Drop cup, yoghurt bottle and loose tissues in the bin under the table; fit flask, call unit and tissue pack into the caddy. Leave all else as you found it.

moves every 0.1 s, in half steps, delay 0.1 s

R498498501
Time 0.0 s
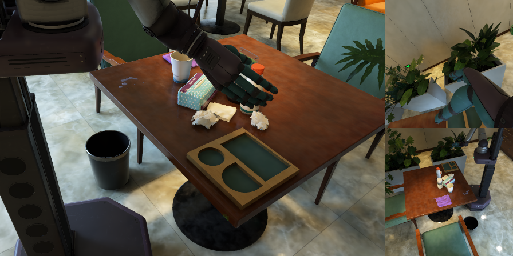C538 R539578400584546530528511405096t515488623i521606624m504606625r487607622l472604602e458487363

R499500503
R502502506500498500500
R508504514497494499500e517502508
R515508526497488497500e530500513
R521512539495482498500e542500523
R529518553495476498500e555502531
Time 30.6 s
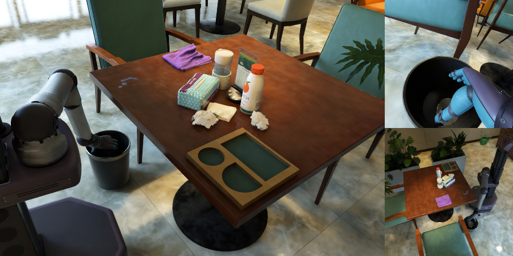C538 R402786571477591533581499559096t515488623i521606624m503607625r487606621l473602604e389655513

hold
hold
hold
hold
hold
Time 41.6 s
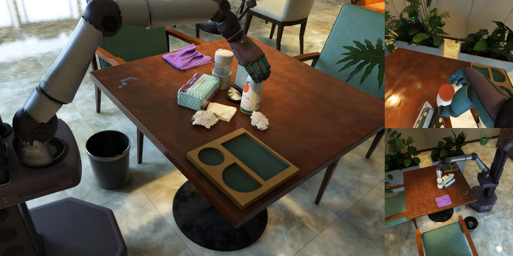C538 R562619491539586534554509416068t515505624i521588626m504588625r488589622l473591608e447571454

R499498498
Rt500512500i500489500m500488500r500488500l500487501
hold
Rt500511500i500489500m500488500r500488500l500489500
Rt500510500i500488500m500488500r500488500l500491499
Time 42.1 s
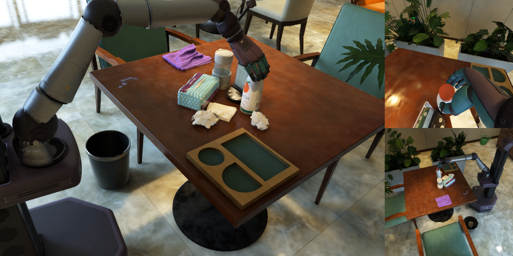C538 R562619491539586534554508416047t515516624i521578626m504578625r488579622l473579610e447571454

Rt500509500i500488500m500489500r500489500l500490500
Rt500502500i500493500m500499500r500495500l500496500
Rt500505499i500498499m500500499r500497500l500497500
Rt501513497i500496498m500498498
Rt502519496i499492498m500496499
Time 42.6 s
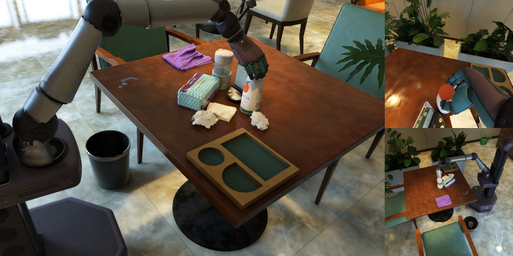C538 R562619491539586534554508416037t515519625i521571626m504572626r488567622l473569609e447571454

Rt501516497i499491498m500495499
Rt501517496i499488497m500492498r500497500l500497500
hold
hold
hold
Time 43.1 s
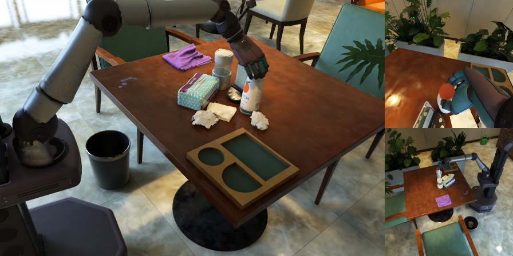C538 R562620491539586534554508416035t515521624i521571625m503571625r488564622l472566609e447571454

hold
R499468498
R496436500e507500491
R478406509
R456394523
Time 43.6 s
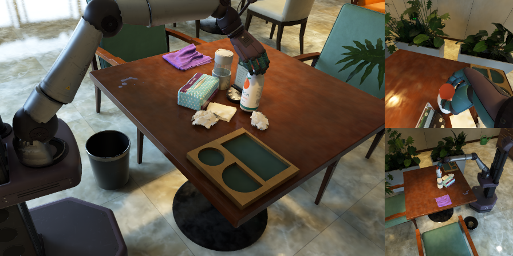C538 R562614492539586534554508416035t515521624i521571625m503570625r488564622l472566609e447571453

R428398539
R405410553
R390428562
R383440567
R382450570501498502500
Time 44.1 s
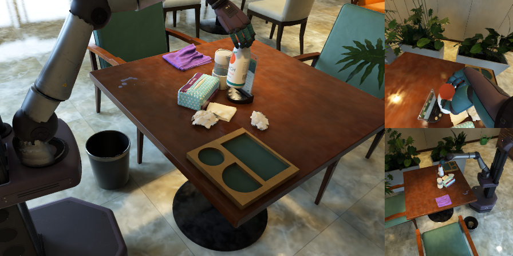C538 R546596501539586534554508416035t515521624i521571625m503570625r488564622l472566609e440567453

R382458574
R382466581501496502500
R384472584500496500500e453490522
R385478588500494500500
R389484591500494500500
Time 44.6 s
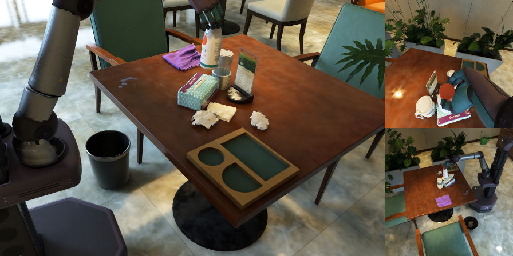C538 R523588517538586535556509417035t515521624i521571625m503570625r488564622l472566609e429562455

R390490594500494500500
R392494598500492500500
R395500601500492500500
R396504603501492502500
R398506602501492502500
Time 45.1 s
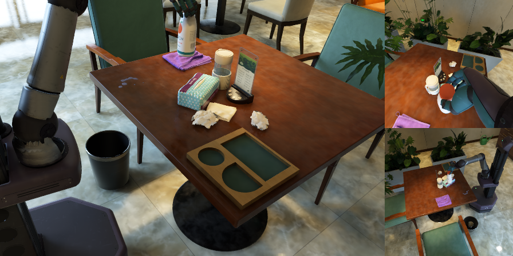C538 R501587538537586536560508420035t515521624i521571625m503570625r488563622l472566609e423563463

R399510604500490500500
R398514602500490500500
R398520602502490499500e469540574
R398526598502490499500
R396534594502490499500
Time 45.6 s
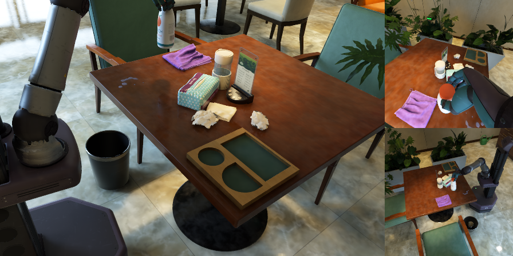C538 R480590559534586539564509424035t515521624i521571625m503570625r488563622l472566609e420570476

R394542588500490500500
R392548583500490500500
R391556577500490500500
R392564572500490500500
R393572565501490502500
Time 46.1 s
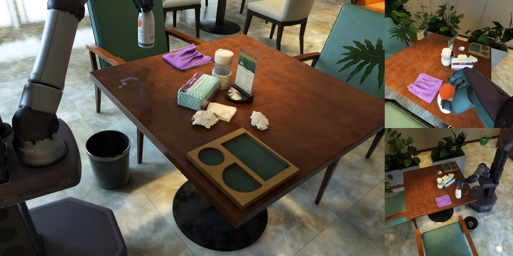C538 R459599577532586541570508429035t515521624i521571625m503570625r488563622l472566609e412579489

R392578559501490502500
R395582553503490501500
R394586547502492499500
R396590542500492500500e451534527
R396596537500492500500e451536527
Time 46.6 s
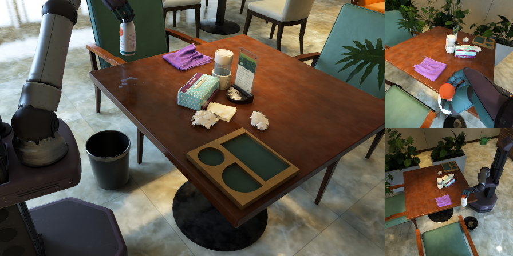C538 R439614589529586543574509433035t515521624i521571625m503570625r488563622l472566609e404586497

R399600532500492500500e452536525
R401602527500492500500
R404606525500490500500
R407608522501488502500t500517497m501494498
R413612520501486502500
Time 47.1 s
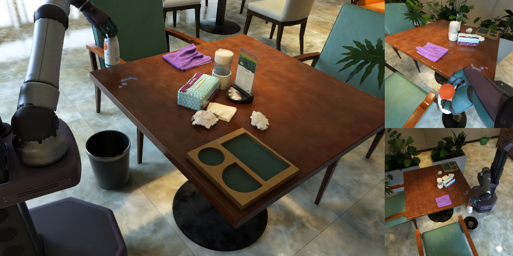C538 R417637597526586544578508438035t515521624i521571625m503570625r488563622l472566609e395593502

R417616515500484500500
R422622511500480500500
R431628507500478500500e472526510
R442630501501474502500
R455636495500468500500
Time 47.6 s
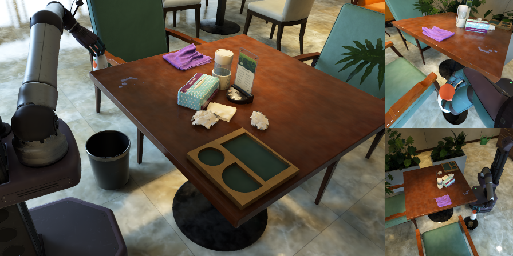C538 R401662600520586547585508448035t514521624i521571625m504570625r488563622l472566609e389599505

R471638488500464500500
R488640481500458500500
R506634473501454502500t503517496i499489498e515494500
R523630466501452502500e519492498
R535624464501450502500e519494498
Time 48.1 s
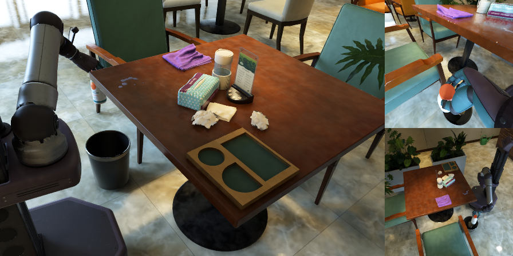C538 R397690598507586551596508473035t514521624i521571625m504570625r488563622l472566609e389600505

R540624461500450500500
R542626460500450500500
R544630460500452500500
R538632462498458501500
R532630467498466501500e486568528
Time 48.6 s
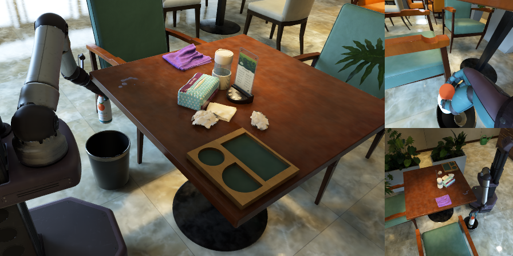C538 R404716591489585551599508507035t515521624i521571626m504570625r488563622l472566609e392601506

R519612479498478501500e479572526
R510590487500488500500e482568523
R504554494e491546515
Re497526508
hold
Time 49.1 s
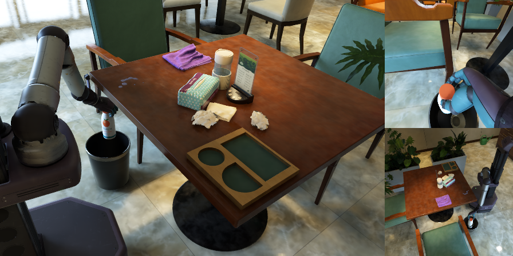C538 R407736588483586548598509520035t515521624i521571626m504570625r488563622l472566609e389614511

hold
R500498500
hold
hold
hold
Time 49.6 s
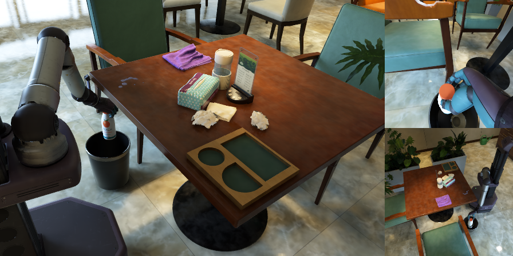C538 R407737588483586549598509520035t515521624i521571626m504570625r488563622l472566609e389615511

hold
hold
hold
hold
R499500498
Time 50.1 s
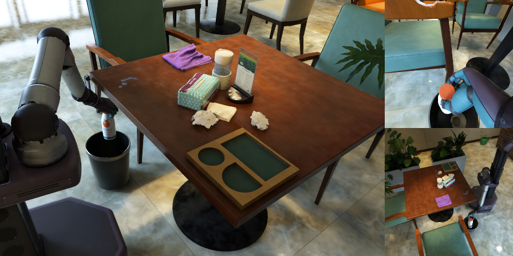C538 R407737588483586549598509520035t515521624i521571626m504570625r488563622l472566609e389615511

R499508498e498510501
R499522498e498526501
R499538498e500542500
R501554497e501558502
R501564497e501566502
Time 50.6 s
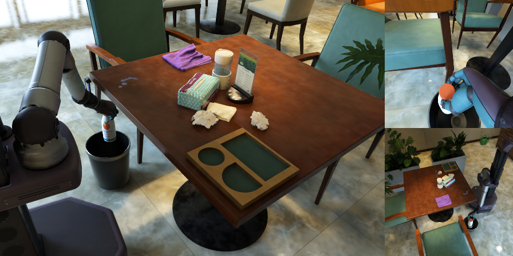C538 R407741588483586548598509520035t515521624i521571626m504570625r488563622l472566609e389618511

R501566497e499568503
R499560498e499564503
R500552500e500556500
R500552500e500556500
R500554500t500517496e500556500
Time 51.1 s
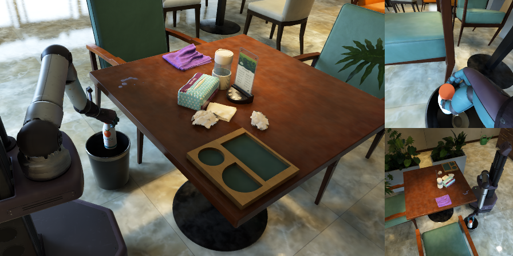C538 R407754588483586549598509520035t515521624i521571626m504570625r488563622l472566609e389631512

R499550498e500554500
R499550498e500554500
R499550498e500554500
R499546498e502550499
R499534498e501538497
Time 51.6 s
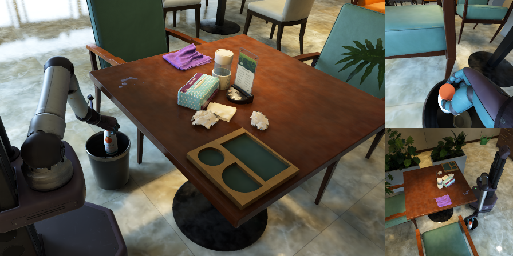C538 R407765588483586549598509520035t514521624i521571626m504571625r488564622l472566609e389642512

hold
hold
hold
Rt503517496
hold
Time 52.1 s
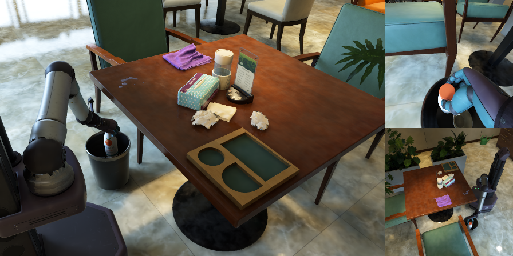C538 R407768588483586549598509520035t514521624i521571626m504571625r488564622l472566609e389646511

hold
hold
hold
R502498499
hold
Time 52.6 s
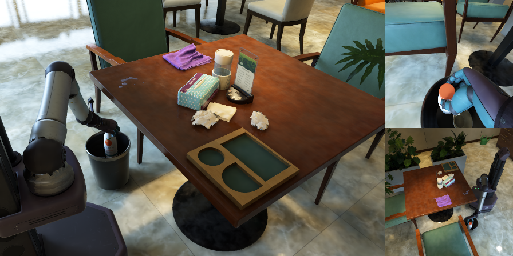C538 R407768588483586549598509520035t515521624i521571626m504570625r488564622l472566609e389646511

hold
hold
R500524500
R501550502
R501576502
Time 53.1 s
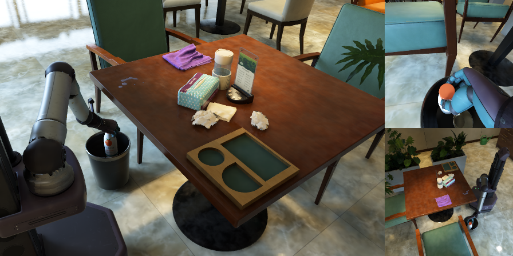C538 R407770588483586549598509520035t515521624i521571626m504570625r488564622l472566609e389647511

R501586502
R499594498e495590513
R500598496e496596510
R499600494e492598508
R499596494e496596502
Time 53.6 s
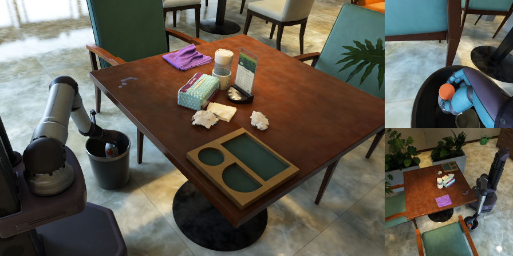C538 R407788588483586548598509520035t515521624i521571626m504570625r488564622l472566609e388663514

R499578494e497580499
R500558496
R501540497
R499532498t500517496
R499528498
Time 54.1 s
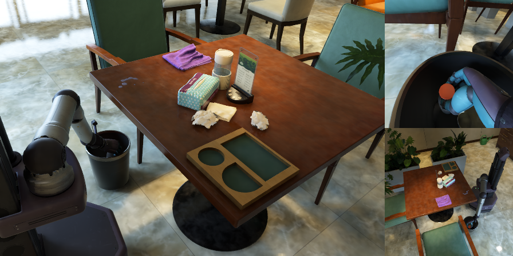C538 R407802587483586548598509520035t515521624i521571626m504570625r488564622l472566609e388678514

R499524498
R501516497
R500508500
Rt502517496r500498499
R499504498
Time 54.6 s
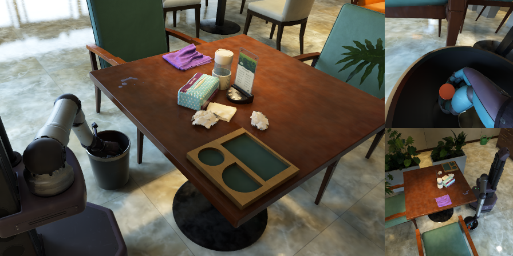C538 R407806587483586549598509519035t514521624i521571626m504570625r488564622l472566609e389682514

hold
hold
Rt500509499i500494499m500497500r500499500
Rt499500500i500499500m500499500r500501500
Rt500498500i500502500m500502500r500503500l500502500
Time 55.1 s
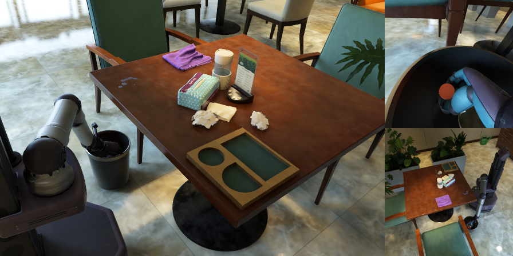C538 R407806587483586549598508519035t515520624i521571626m504570625r488563621l472566609e389683514

Rt500497500i500505500m500505500r500505500l500505500
Rt500491500i500512500m500512500r500512501l500515500
Rm500511500r500517500l500517500
Rt500496500i500506500m500506500r500513500
Ri500501500r500507500
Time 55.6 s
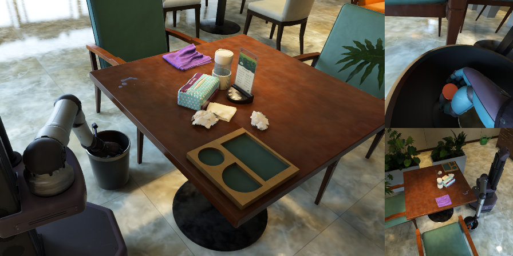C538 R407807587483586549598509519057t515511624i521583626m504582625r488578622l472582610e389683514

hold
Rr500501500
hold
hold
hold
